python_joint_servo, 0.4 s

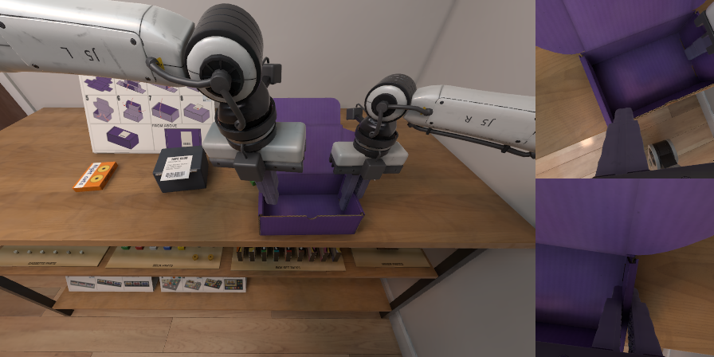R joints 98 33 -97 91 -84 87 51, 496 -152 28, 0 0 -100, 11 -99 0, 8. L joints 118 26 -99 114 -79 74 -100, 418 27 123, 24 -15 -96, -14 -98 12, 0. Torso joints 282. Base. Head 6 43. Camera 152 9 416, 73 7 -68, 10 -99 0
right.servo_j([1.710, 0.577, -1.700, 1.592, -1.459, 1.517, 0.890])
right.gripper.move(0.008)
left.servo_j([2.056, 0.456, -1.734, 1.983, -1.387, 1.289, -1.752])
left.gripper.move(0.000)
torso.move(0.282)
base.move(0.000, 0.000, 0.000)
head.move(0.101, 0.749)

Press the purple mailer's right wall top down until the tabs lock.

right.servo_j([1.709, 0.577, -1.700, 1.592, -1.460, 1.516, 0.891])
right.gripper.move(0.000)
left.servo_j([2.074, 0.243, -1.768, 2.123, -1.882, 1.102, -1.580])
